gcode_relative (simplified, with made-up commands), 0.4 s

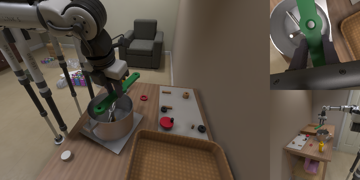R 681 -168 215, 0 26 -96, 100 3 0, 27. Base. Camera 901 -421 463, -40 70 -59, 87 50 0

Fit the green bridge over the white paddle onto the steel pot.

G91 G1 X-12.1 Y-13.3 Z5.2 A-0.1 B-0.2 C-0.6 S0.0
